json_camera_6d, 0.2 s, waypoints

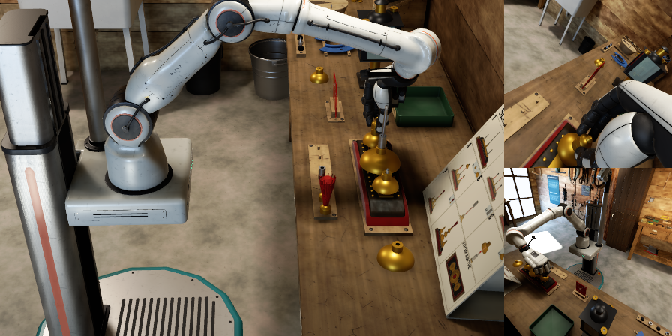R 319 -115 1779, 1 83 56, -18 -55 81, 17, tips 21 48 176, 34 84 178, 9 86 177, -14 57 90, -30 56 81. Base. Camera 1040, -1 -82 -57
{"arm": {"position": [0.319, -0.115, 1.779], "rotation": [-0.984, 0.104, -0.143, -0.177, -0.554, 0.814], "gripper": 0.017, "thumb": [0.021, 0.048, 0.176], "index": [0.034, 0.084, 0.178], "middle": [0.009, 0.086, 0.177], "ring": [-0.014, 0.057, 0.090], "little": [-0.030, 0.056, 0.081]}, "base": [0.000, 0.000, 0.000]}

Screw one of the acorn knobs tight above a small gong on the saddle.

{"arm": {"position": [0.318, -0.117, 1.779], "rotation": [-0.986, -0.082, 0.146, 0.166, -0.559, 0.812], "gripper": 0.002, "thumb": [0.023, 0.067, 0.170], "index": [0.032, 0.076, 0.175], "middle": [0.009, 0.078, 0.174], "ring": [-0.014, 0.057, 0.087], "little": [-0.029, 0.057, 0.078]}, "base": [0.000, 0.000, 0.000]}
